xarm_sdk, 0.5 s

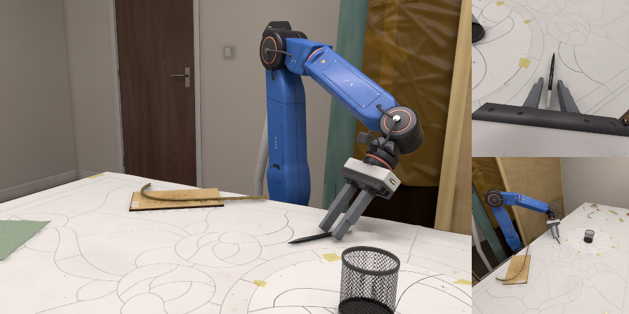R 488 -407 17, -39 -51 -77, -80 60 0, 36. Camera 725 -1265 379, -47 85 -22, 87 49 0
arm.set_servo_cartesian([487.7, -407.1, 17.0, 179.8, -40.0, -126.6])
arm.set_gripper_position(240)

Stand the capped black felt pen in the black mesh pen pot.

arm.set_servo_cartesian([487.7, -408.6, 23.1, 179.9, -40.0, -126.7])
arm.set_gripper_position(1)
